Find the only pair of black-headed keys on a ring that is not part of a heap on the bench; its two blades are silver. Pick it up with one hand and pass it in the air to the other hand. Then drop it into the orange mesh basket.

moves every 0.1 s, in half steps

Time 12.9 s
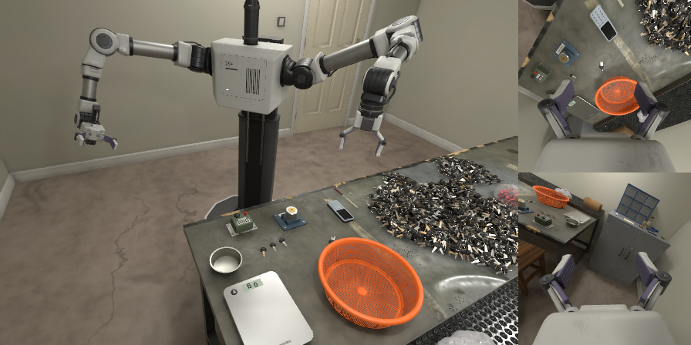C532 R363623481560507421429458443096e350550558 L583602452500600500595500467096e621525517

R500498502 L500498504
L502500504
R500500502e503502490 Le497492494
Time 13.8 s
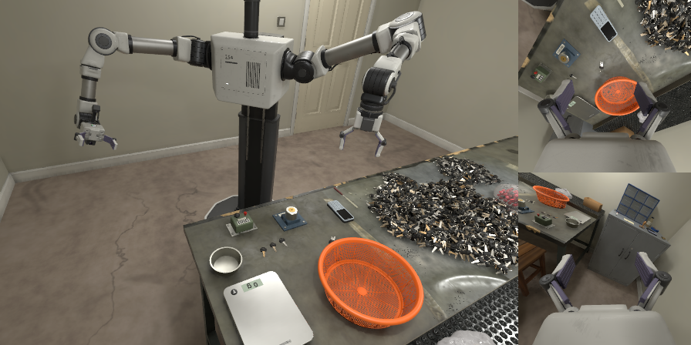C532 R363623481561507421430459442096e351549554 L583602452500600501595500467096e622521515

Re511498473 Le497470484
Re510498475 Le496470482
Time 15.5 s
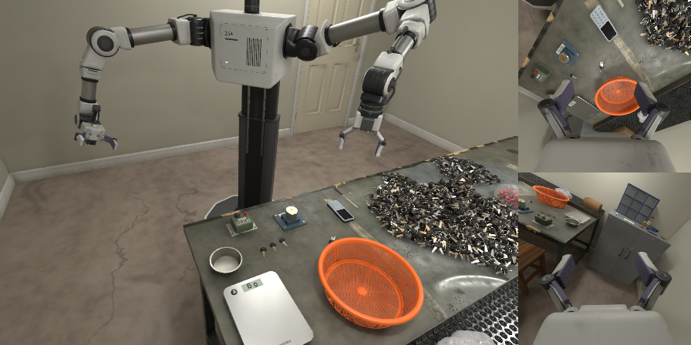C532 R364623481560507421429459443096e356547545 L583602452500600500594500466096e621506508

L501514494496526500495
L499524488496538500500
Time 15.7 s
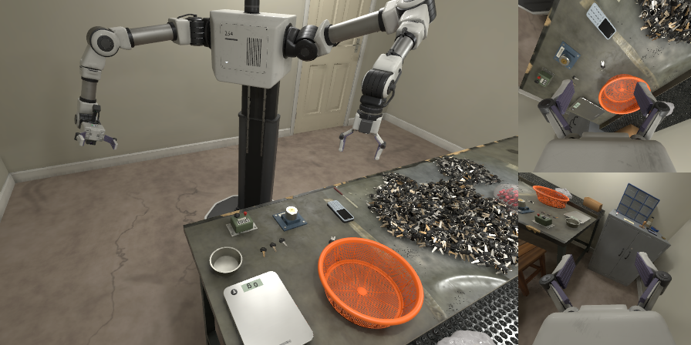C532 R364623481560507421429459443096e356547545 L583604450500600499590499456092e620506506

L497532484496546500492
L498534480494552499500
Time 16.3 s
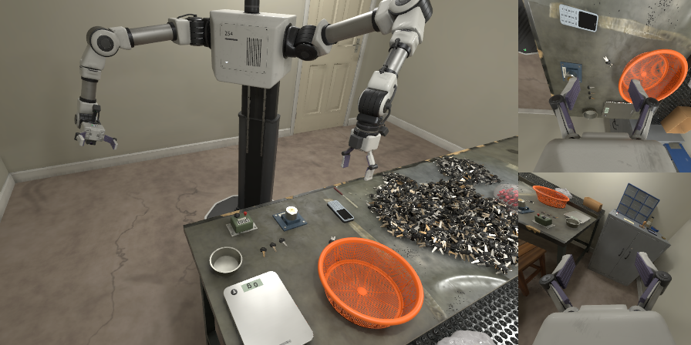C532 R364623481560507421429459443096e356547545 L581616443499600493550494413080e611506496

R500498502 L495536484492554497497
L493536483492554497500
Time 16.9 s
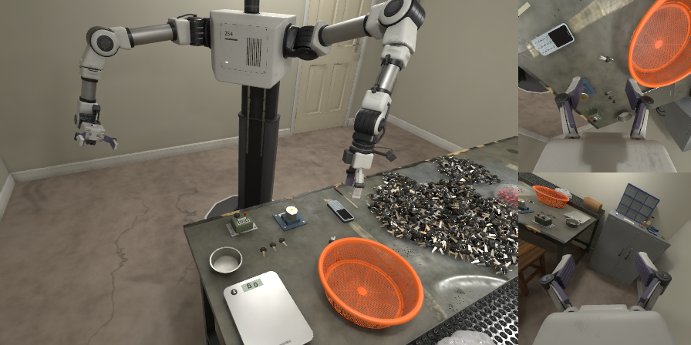C532 R363623481560507421429459443096e356547545 L580629437497599487492486401071e601510487

L493536485492554495496
L493536487490552495500
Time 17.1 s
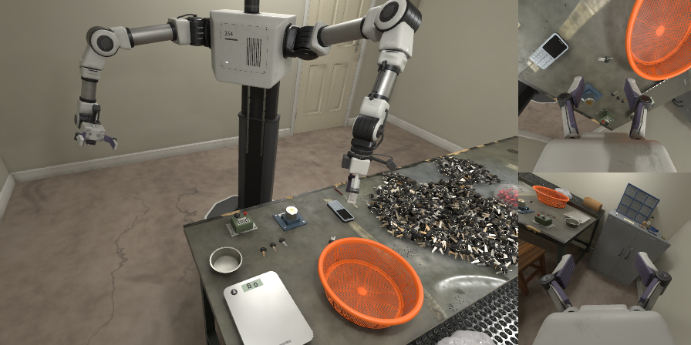C532 R363623481560507421429459443096e356547545 L579633435496599485472484405067e598512484

L493538487490552495496
L493538487491554493500
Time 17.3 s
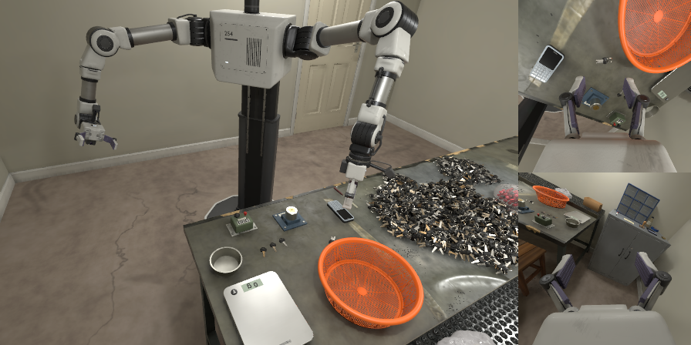C532 R363623481560507421429459443096e356547545 L578638434495598483454482413063e595515481

L493538489491554493497
L493538491489552493500
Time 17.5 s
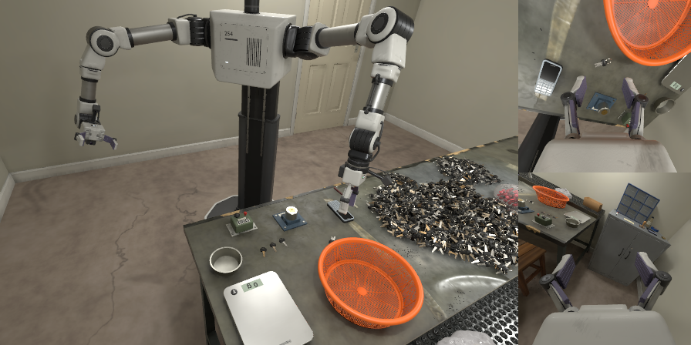C532 R363623481560507421429459443096e356547545 L577642432494598480437481425060e592518478

L493538491489552493496
L493536491489552491500
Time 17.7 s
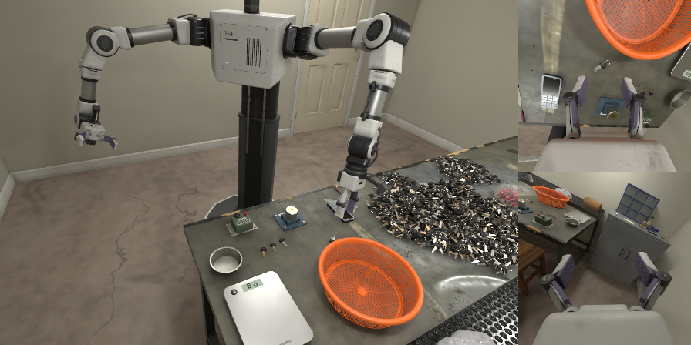C532 R363623481560507421429459443096e356547545 L576646431493597478423481439056e590521476

L493536493489552491496
L491538493487552489500
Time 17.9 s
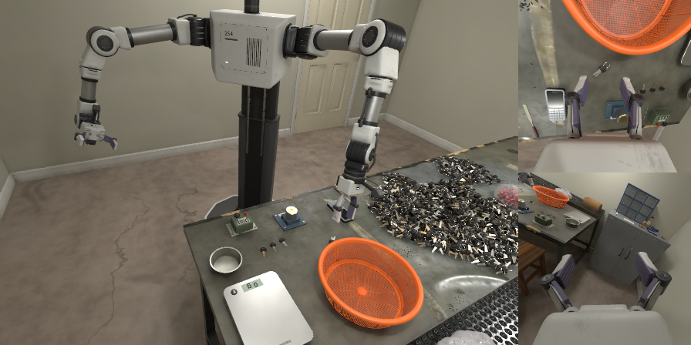C532 R363623481560507421429459443096e356547545 L575651430492597475412482456052e587524474

L491538493487552489497
L491538493487552489500
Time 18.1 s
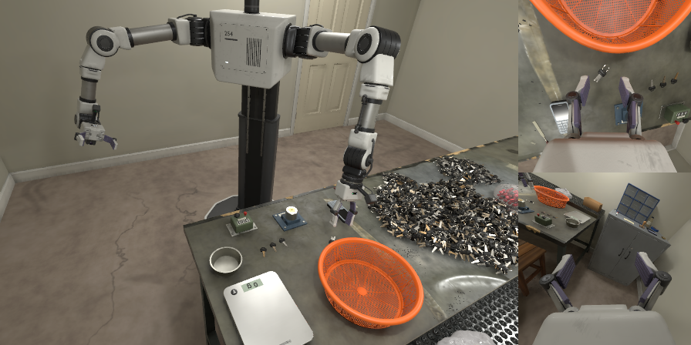C532 R363623481560507421429459443096e356547545 L574655428491596473405484475050e584528472

L490538495487552489496
L490538497485552489500
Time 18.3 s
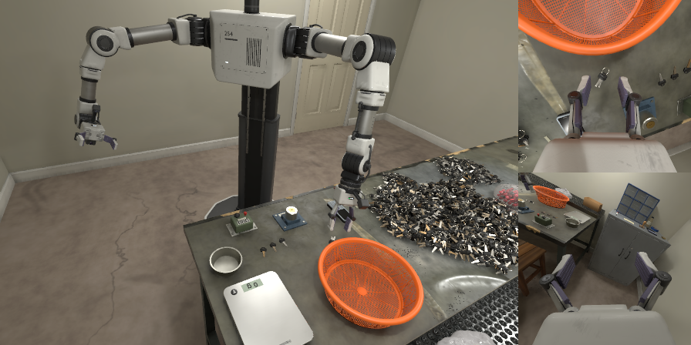C532 R363623481560507421429459443096e356547545 L573659427489595471401487495046e581532471

L490536497485550489496
L490534499485546489500
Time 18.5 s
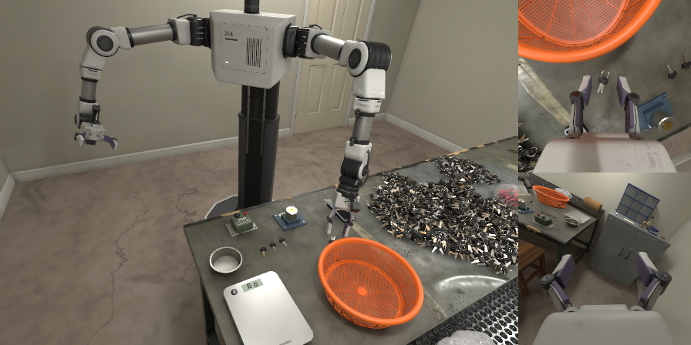C532 R363623481560507421429459443096e356547545 L572664427488594468401492514042e579537470

L490530497487540489500
L494522499489532491500
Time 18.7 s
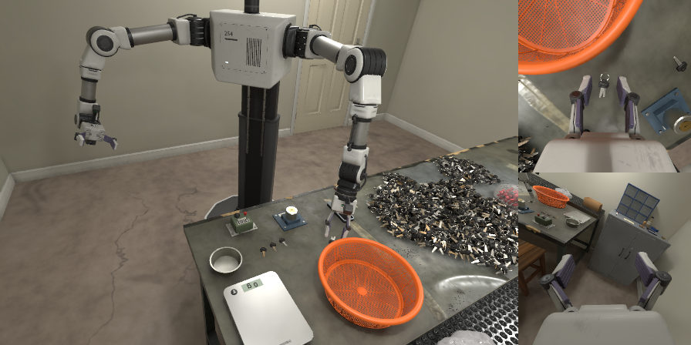C532 R363623481560507421429459443096e356547545 L571667426487593466404496528042e577540469

L496514502493522493500
L498506504496512498500
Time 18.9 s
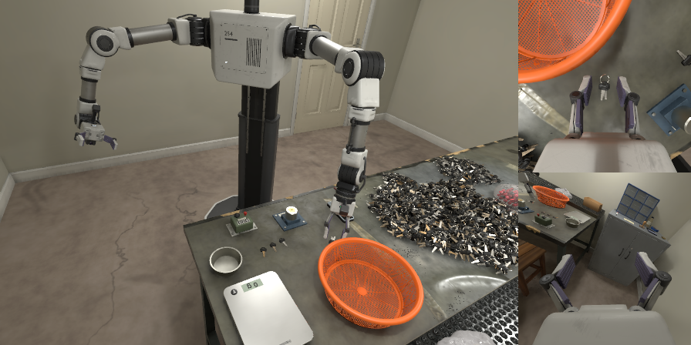C532 R363623481560507421429459443096e356547545 L571669426486593465406499535042e576542468

hold
hold
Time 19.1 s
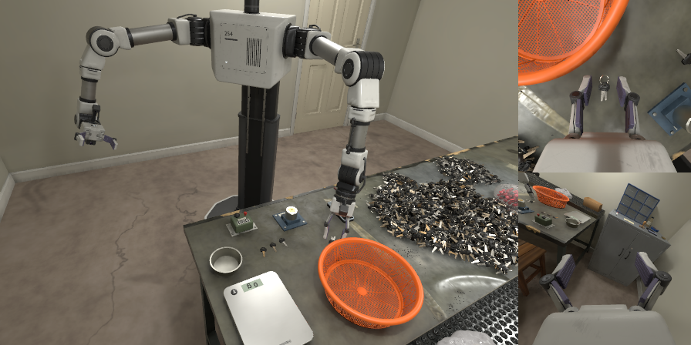C532 R363623481560507421429459443096e356547545 L571669426485592465407499536042e576543468

hold
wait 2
L499496506
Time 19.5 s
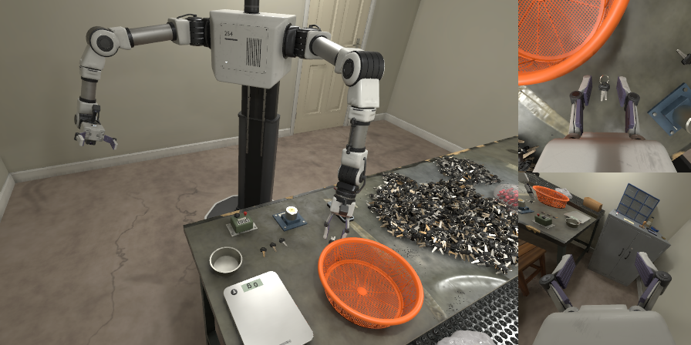C532 R363623481560507421429459443096e356547545 L571668426485592465406499535042e576543468

L499496508
hold
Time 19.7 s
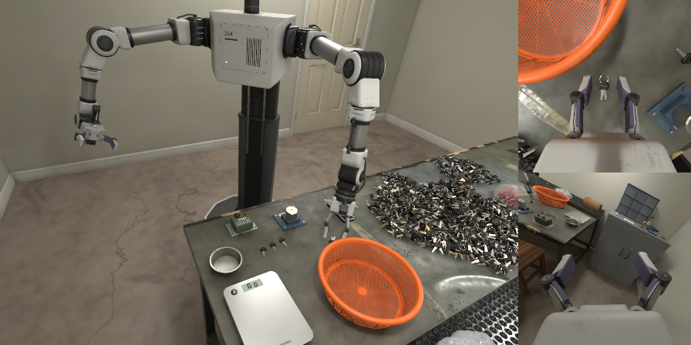C532 R363623481560507421429459443096e356547545 L571668426485592465406499535042e576542469

hold
hold
L500500504
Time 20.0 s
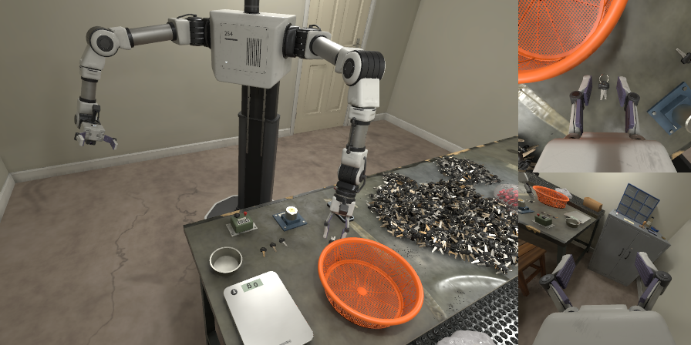C532 R363623481560507421429459443096e356547545 L571668426485592465406499535042e576542469

L502504504498500500500
L501506506
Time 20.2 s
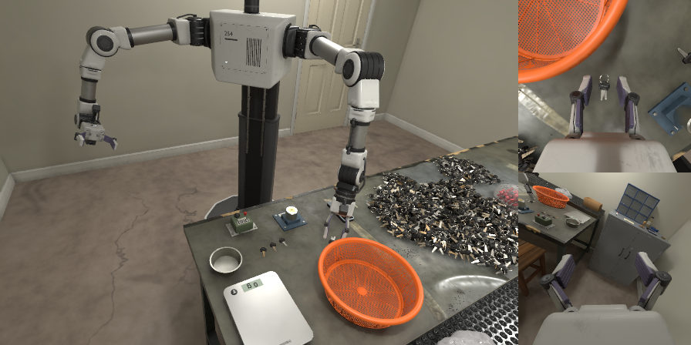C532 R363623481560507421429459443096e356547545 L571669427486592464406499535042e576543469

L501508508498500500500
L501510506498500500500
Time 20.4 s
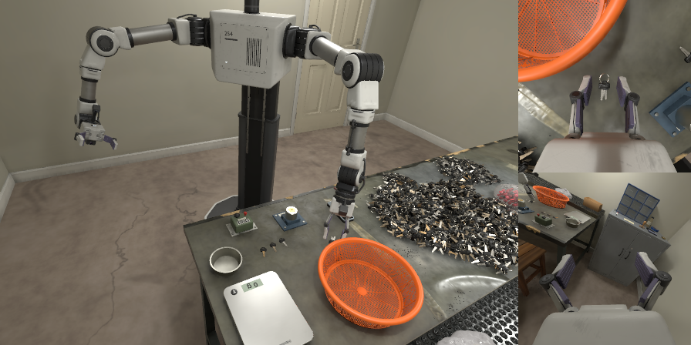C532 R363623481560507421429459443096e356547545 L571670427486592464406499535042e576544468

L501510506
L501508506498500500500
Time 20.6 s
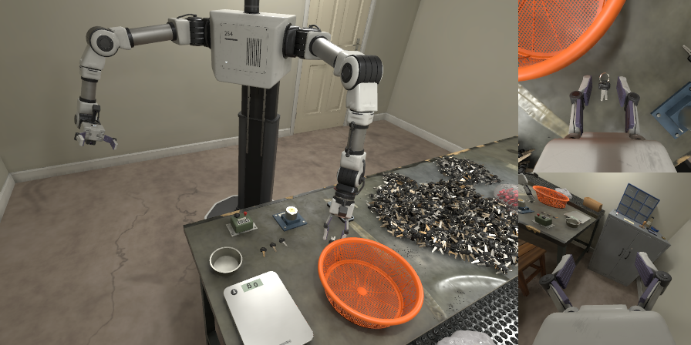C532 R363623481560507421429459443096e356547545 L571672427486592463406499535042e576545468

L501508506
L501508506
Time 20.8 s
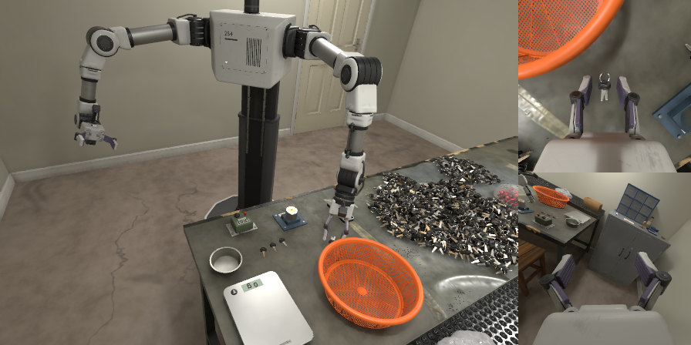C532 R363623481560507421429459443096e356547545 L571673428486592463406500535042e575546468

L502508504
L502508504
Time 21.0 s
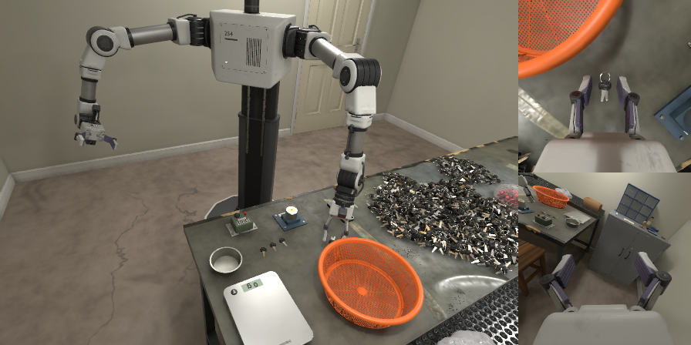C532 R363623481560507421429459443096e356547545 L572674428486592463406500535042e575548468

L499508506
L499508506
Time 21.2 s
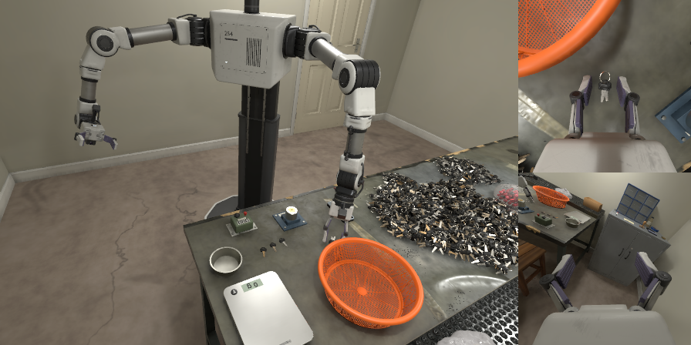C532 R363623481560507421429459443096e356547545 L572675428486592463406500535042e575549468

L501508506
L501508506
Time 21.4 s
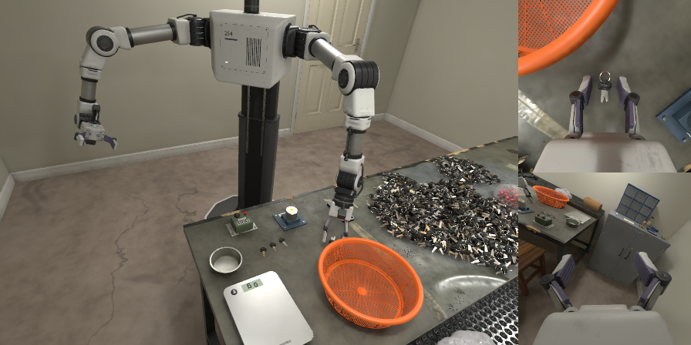C532 R363623481560507421429459443096e356547545 L572675428486591462406500535042e574549468

L500498504
hold
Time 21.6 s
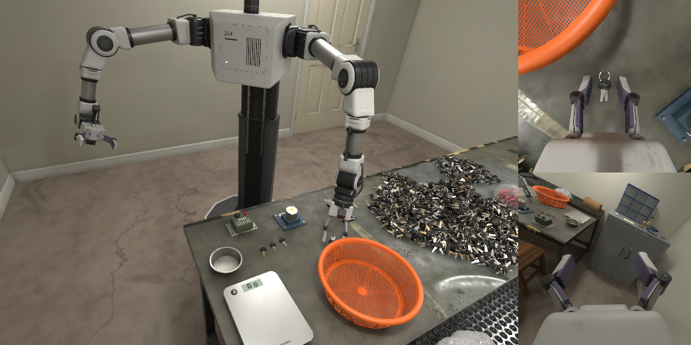C532 R363623481560507421429459443096e356547545 L572675428486592463406500535042e574549468

L500498500
hold
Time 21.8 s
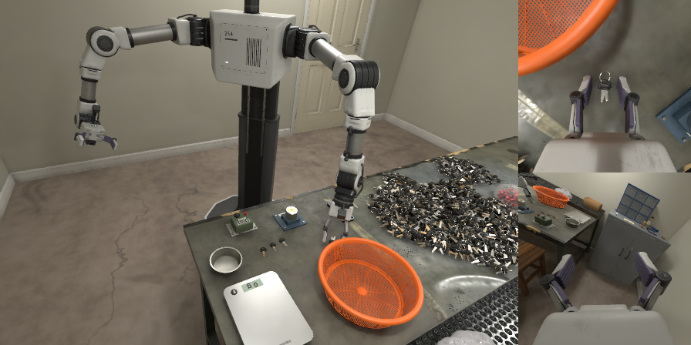C532 R363623481560507421429459443096e356547545 L572675428486592463406500535042e574549468

hold
hold
L500498504500500500460
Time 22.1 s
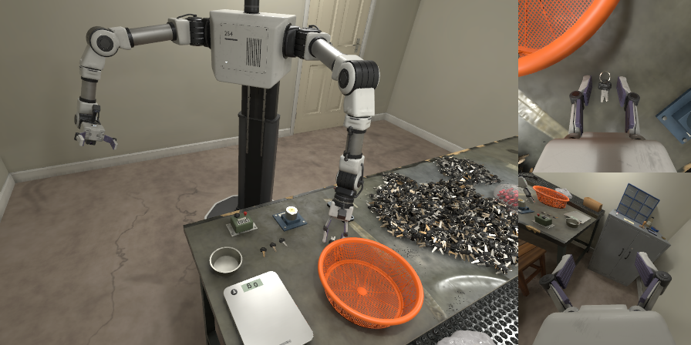C532 R363623481560507421429459443096e356547545 L572675428486592463406500535042e574549468

L500498504500500500460
L500498504500502500460
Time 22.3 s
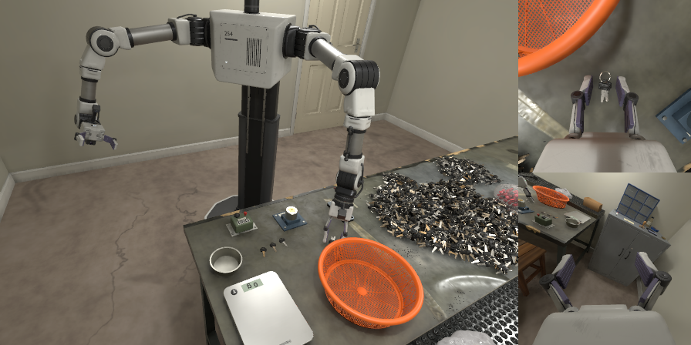C532 R363623481560507421429459443096e356547545 L572675428486592463406500535032e575549468

L500500504500502500468
hold
